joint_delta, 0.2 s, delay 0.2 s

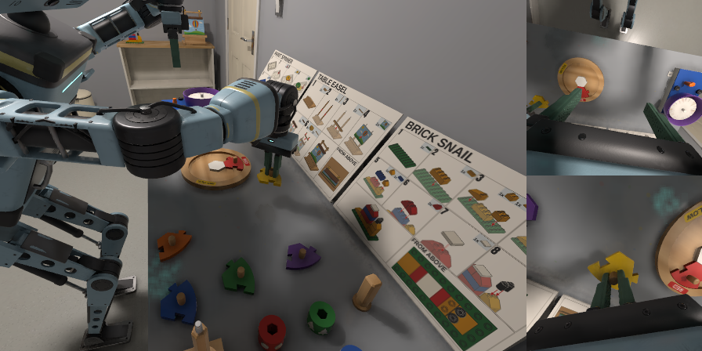R joints 120 27 -87 63 88 -92 -11, 653 -229 86, 1 -1 -100, -72 70 -2, 13. L joints 144 25 -77 99 116 -108 81, 431 86 314, 0 0 -100, 0 100 0, 110. Torso joints 355. Base. Camera 435 -776 488, 27 77 -58, 96 -29 7

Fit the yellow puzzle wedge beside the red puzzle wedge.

R493534514645504484960487 L500500500501500500500500 B500500500
